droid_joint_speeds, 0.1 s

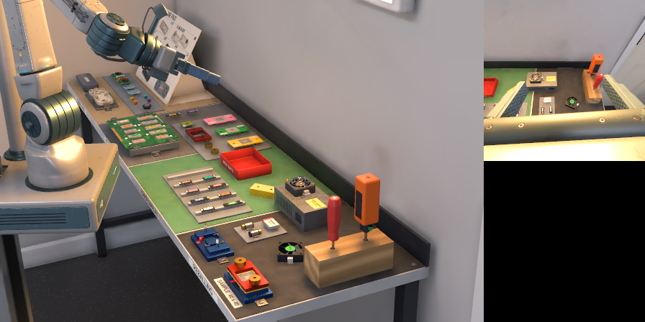R joints 36 -13 -8 131 71 53 66, 441 -137 453, 82 28 -49, 39 -91 13, 110. Torso joints 586. Base. Camera 555 -1690 943, -2 91 -41, 100 1 -3

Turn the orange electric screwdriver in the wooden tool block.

[-0.02, 0.28, 0.33, -0.40, -0.83, -0.34, 0.93, 0.00, 0.000, 0.000, 0.000, 0.00]
